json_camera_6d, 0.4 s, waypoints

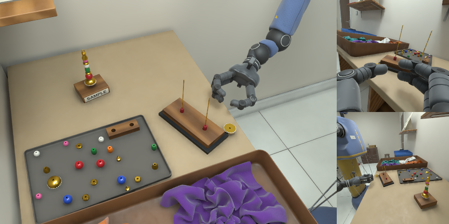R 188 -35 1050, -54 67 -51, -84 -49 24, 22, tips 0 -23 158, 15 21 160, -15 21 160. Base. Camera 820, 1 -66 -75
{"arm": {"position": [0.188, -0.035, 1.050], "rotation": [0.088, -0.558, -0.825, -0.837, -0.491, 0.243], "gripper": 0.022, "thumb": [0.000, -0.023, 0.158], "index": [0.015, 0.021, 0.160], "middle": [-0.015, 0.021, 0.160]}, "base": [0.000, 0.000, 0.000]}

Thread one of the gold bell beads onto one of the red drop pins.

{"arm": {"position": [0.233, 0.011, 1.037], "rotation": [0.063, -0.512, -0.856, -0.688, -0.644, 0.335], "gripper": 0.021, "thumb": [0.000, -0.023, 0.159], "index": [0.015, 0.021, 0.160], "middle": [-0.015, 0.021, 0.160]}, "base": [0.000, 0.000, 0.000]}
